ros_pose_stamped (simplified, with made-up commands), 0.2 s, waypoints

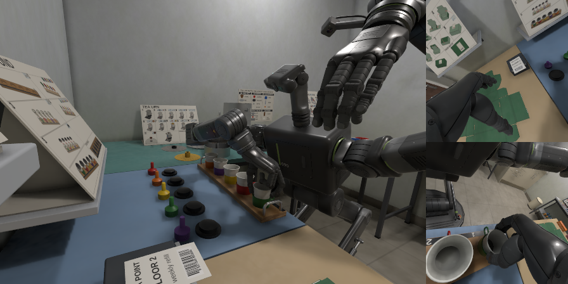R 417 81 63, 0 0 -100, -64 76 0, 44, tips 15 15 125, 24 74 125, 7 74 125, -10 42 61, -22 40 55. L 516 301 303, 0 -1 -100, -100 0 0, 96, tips 15 12 123, 21 -106 124, 4 -106 125, -13 -107 122, -28 -104 102. Base. Camera 861 443 327, -56 -80 -21, -82 57 3
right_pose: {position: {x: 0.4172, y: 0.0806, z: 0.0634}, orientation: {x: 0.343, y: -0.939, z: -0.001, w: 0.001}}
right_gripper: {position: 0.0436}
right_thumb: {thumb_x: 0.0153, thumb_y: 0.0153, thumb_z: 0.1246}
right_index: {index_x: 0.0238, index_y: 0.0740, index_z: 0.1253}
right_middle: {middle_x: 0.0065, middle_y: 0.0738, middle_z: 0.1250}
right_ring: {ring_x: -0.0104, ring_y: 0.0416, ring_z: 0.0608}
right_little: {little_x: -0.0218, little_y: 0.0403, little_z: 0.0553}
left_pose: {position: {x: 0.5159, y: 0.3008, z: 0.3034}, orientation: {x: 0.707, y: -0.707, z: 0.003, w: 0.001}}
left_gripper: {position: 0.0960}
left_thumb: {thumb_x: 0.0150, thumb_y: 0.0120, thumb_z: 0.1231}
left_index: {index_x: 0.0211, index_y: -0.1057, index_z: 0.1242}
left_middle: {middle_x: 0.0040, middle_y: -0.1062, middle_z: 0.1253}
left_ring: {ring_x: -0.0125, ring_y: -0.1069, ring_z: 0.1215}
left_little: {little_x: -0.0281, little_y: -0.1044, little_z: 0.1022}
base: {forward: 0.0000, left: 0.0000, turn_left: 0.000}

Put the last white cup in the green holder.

right_pose: {position: {x: 0.4168, y: 0.0806, z: 0.0620}, orientation: {x: 0.343, y: -0.939, z: -0.001, w: 0.001}}
right_gripper: {position: 0.0291}
right_thumb: {thumb_x: 0.0153, thumb_y: 0.0173, thumb_z: 0.1246}
right_index: {index_x: 0.0237, index_y: 0.0721, index_z: 0.1251}
right_middle: {middle_x: 0.0065, middle_y: 0.0728, middle_z: 0.1250}
right_ring: {ring_x: -0.0105, ring_y: 0.0418, ring_z: 0.0606}
right_little: {little_x: -0.0215, little_y: 0.0403, little_z: 0.0552}
left_pose: {position: {x: 0.5160, y: 0.3010, z: 0.3032}, orientation: {x: 0.707, y: -0.707, z: 0.003, w: 0.002}}
base: {forward: -0.0001, left: 0.0000, turn_left: 0.000}
